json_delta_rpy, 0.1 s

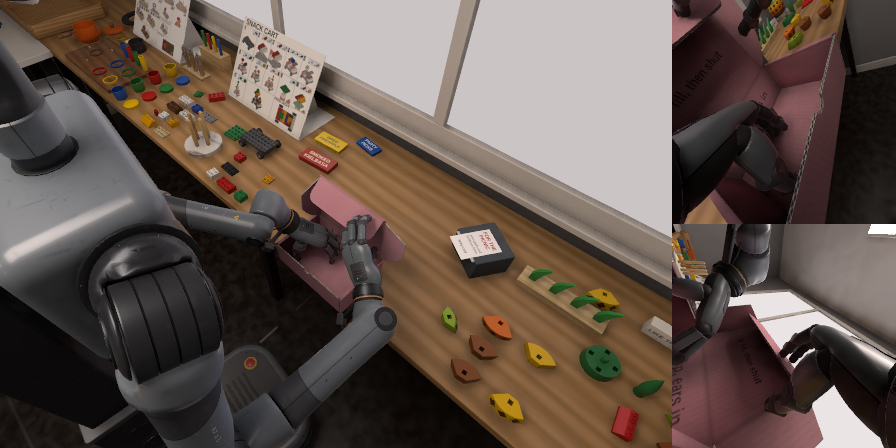R 482 -90 980, 83 48 -29, -12 66 75, 66, tips 16 5 124, 27 86 125, 6 89 124, -16 89 121. L 417 30 818, 1 0 -100, -77 64 -1, 76, tips 17 -1 123, 28 -93 125, 6 -94 125, -17 -93 121. Base. Camera 95 -462 1710, 39 48 -79, 78 -63 0

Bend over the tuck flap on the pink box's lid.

{"right": {"position": {"x": -6.4, "y": -15.4, "z": 8.6}, "rotation": {"roll": -0.9, "pitch": 2.2, "yaw": 1.8}, "grip": 0.66}, "left": {"grip": 0.80}}
